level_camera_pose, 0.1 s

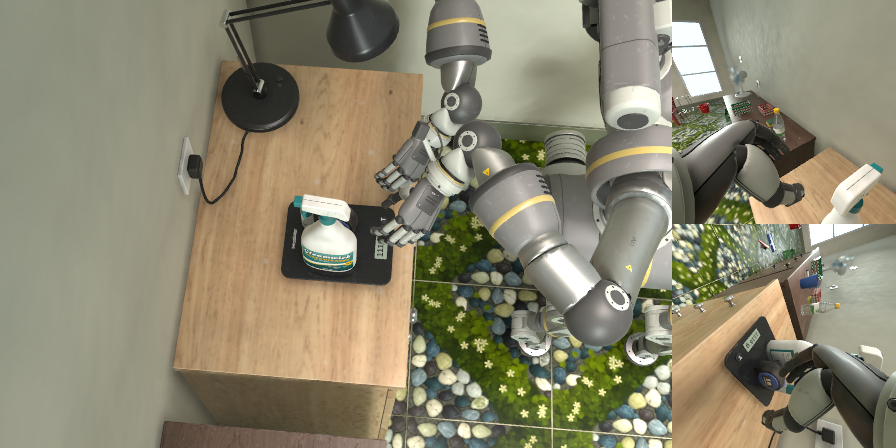R 96 1537 757, -56 80 21, -29 5 -96, 45, tips 13 10 104, 18 68 106, 3 68 105, -11 69 103, -24 70 91. L 64 1334 572, -59 80 12, 30 7 95, 39, tips 13 -13 104, 18 -66 105, 3 -65 105, -11 -65 102, -23 -67 92. Camera 2477, -1 92 39, 100 1 0
R524884439444580521471505404045t500500500i500500500m500500500r500500500l500500500 L516833393441580512530507595039t500500500i500500500m500500500r500500500l500500500

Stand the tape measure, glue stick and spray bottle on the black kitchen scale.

L517833392441580512529507595039i500499500
